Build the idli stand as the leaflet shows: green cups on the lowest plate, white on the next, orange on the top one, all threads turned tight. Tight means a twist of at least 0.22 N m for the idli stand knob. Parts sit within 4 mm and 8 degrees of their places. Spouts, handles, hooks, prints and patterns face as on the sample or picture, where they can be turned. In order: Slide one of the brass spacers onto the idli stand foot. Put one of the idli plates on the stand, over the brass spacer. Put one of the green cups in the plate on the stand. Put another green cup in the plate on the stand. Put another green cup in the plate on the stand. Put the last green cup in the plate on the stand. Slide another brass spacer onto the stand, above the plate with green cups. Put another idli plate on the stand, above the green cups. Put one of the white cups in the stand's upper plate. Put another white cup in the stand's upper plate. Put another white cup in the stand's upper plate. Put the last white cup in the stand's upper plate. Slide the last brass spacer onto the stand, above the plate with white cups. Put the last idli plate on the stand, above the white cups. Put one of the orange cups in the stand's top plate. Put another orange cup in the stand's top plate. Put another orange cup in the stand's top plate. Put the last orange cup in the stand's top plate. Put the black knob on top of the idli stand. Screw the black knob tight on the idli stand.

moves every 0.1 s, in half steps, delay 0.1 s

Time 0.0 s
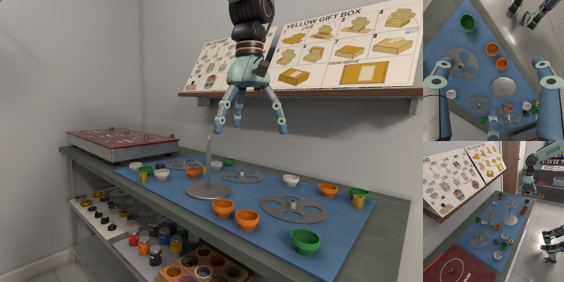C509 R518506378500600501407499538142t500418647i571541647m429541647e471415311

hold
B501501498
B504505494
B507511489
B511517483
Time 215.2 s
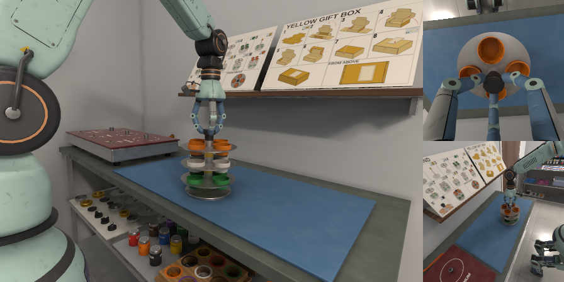C509 R497514424500600500492500600034t500476646i521512646m479513646e448414363

R500500500500612500500
R500500500500610500500
R500500500500608500500
R500500500502608500500
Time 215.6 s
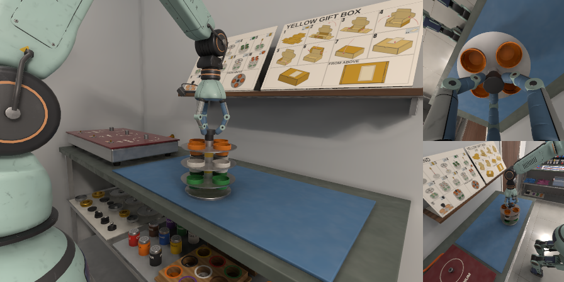C509 R497514424500600500569500573034t500476646i521512646m479513646e449414363

R500500500502612500500
R500500498500610500500
R500500500500608500500
R500500500500610500500
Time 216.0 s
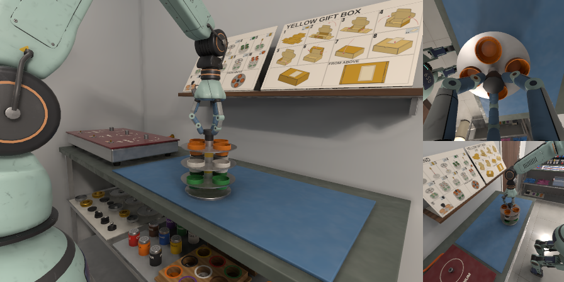C509 R497514424500600501600500498034t500476646i522512646m479513646e448414363

R500500500500610500500
R500500500500604500500i485495494m510488494
R500500500500486500500
hold
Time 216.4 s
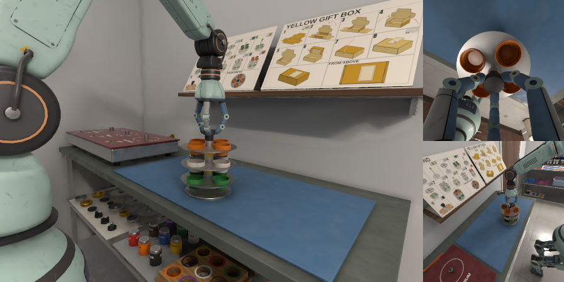C509 R497514424500600501576501435034t500475646i523511646m480514646e448414363

hold
Ri489491495m514492494
hold
Rt500514495i487489494m517492493
R500500498500502500500t500522490i478484487m526487486
R500500498500504500500t500526487i473480482m531484481
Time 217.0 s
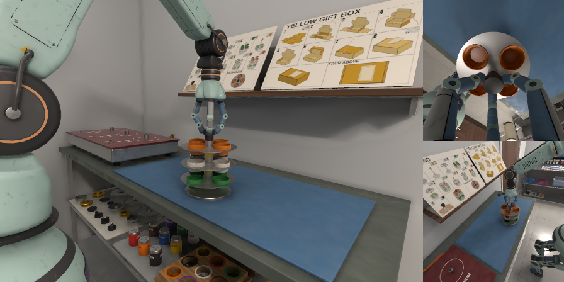C509 R497514424500600501589501454034t500475647i520514646m477511646e448414363

R500502498500508500500i473480481
R500504498500514500500
R500506498498522500500
R500506500498530500500
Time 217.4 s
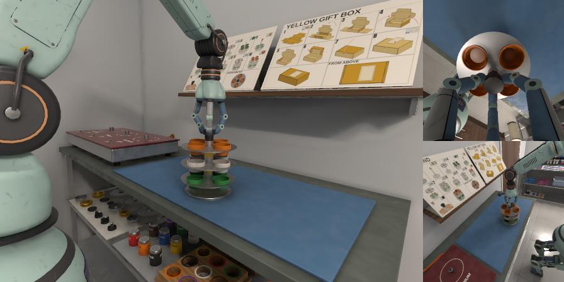C509 R497514424500600501586501448032t500476646i520513646m478511646e448414363

R500508500500532500500
R500510500500532500500
R502512500500532500500i469485481m526480482
R502512502498532500500i467487481m524479483
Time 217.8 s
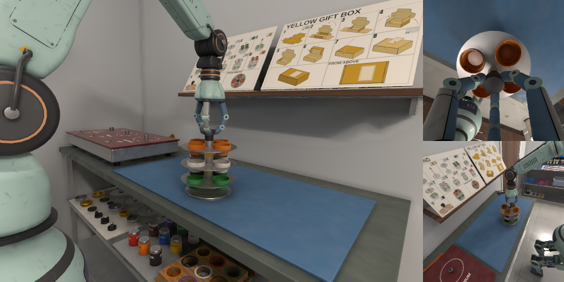C509 R496515423500600501572501431032t500476646i524509646m482514645e448414363

R502512502498524500500
R502514502500516500500i466488481m523477483
R502512502500514500500
R504512502498514500500i465489481m522476483
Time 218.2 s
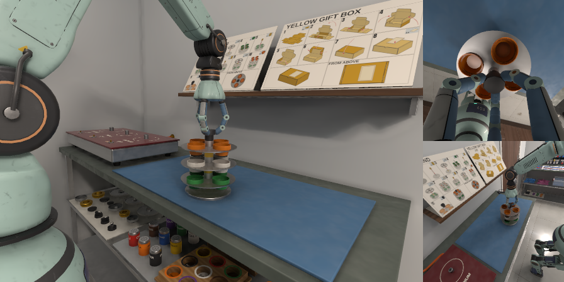C509 R496515423500600501559501420032t500476646i524509646m483515645e448413363

R504512502498514502500
R502512502498512502500
R502514502498512500500
R502500502500496500500i465490480m522475482
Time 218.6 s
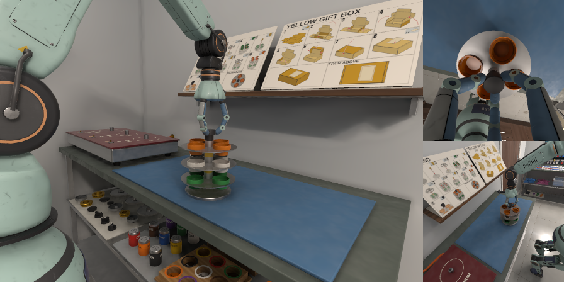C509 R496515424500600501553501415032t500476646i524509646m482514645e449414363

Ri468485481m526481482
hold
hold
hold
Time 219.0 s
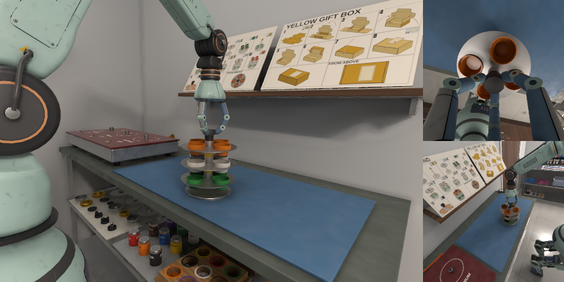C509 R496514424500600501555501416032t500476646i523510646m481514645e448414363

R502504500500504500500
R502506500
R502508502500506500500
R502510502500508500500
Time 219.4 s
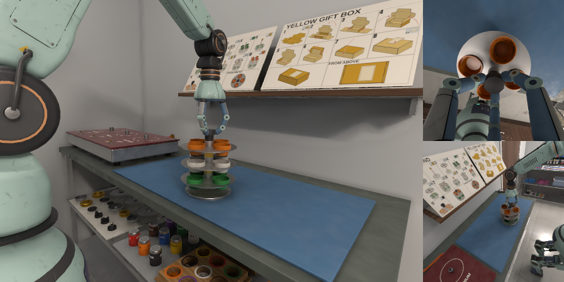C509 R496514424500600501554501416032t500476646i523510646m482514645e448413363

R502512502500510500500
R502512502498514500500
R502512502498512500500
R504512502500510500500
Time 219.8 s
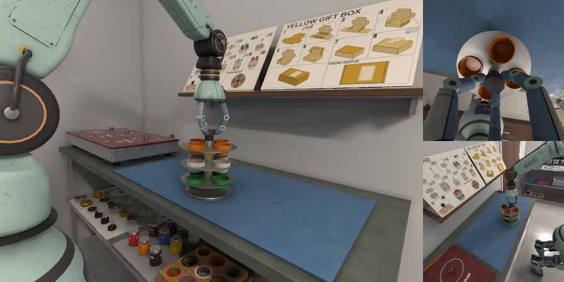C509 R496515423500600501548501412032t500476646i525508646m483515645e448414363

R504512502500510502500
R502502502500500500500i466488481m524479483
hold
R502502502
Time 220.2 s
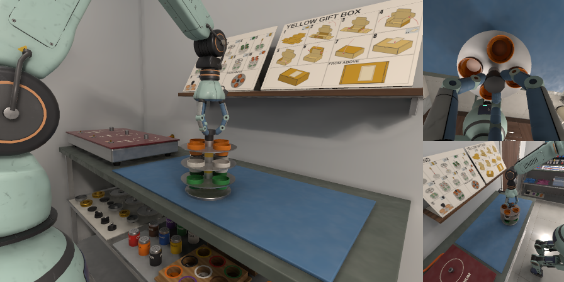C509 R496515423500600501545501411032t500477646i525508646m484516645e448413362

Ri465488480m523478482
hold
Rt500522490i469489484m521481486
Rt500509496i486495495m509491495
R502500502t500499500i501500500m499500500
Rt500497500i502501500m498501500
R502498502t500496500i503502500m496502500
